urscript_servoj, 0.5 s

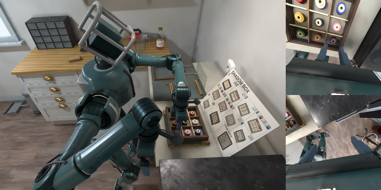R joints 169 78 -133 115 -62 115 -142, 300 -379 309, 0 1 -100, 0 -100 -1, 110. L joints 91 0 -85 85 -90 94 96, 406 -88 129, 1 -1 -100, 19 -98 1, 36. Torso joints 431. Base. Camera 355 -660 834, -16 73 -67, 98 17 -5
servoj([2.9454, 1.3646, -2.3183, 2.0099, -1.0758, 2.0132, -2.4831]) # right
rq_move(0) # right
servoj([1.5864, 0.0021, -1.4900, 1.4885, -1.5667, 1.6458, 1.6799]) # left
rq_move(171) # left
set_torso([0.431])
set_base([0.000, 0.000, 0.0000])

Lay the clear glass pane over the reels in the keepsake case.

servoj([2.9441, 1.3648, -2.3192, 2.0117, -1.0769, 2.0110, -2.4824]) # right
servoj([1.7904, 0.0754, -1.4115, 1.4791, -1.3590, 1.7589, 1.5001]) # left
set_base([0.000, 0.000, 0.0001])
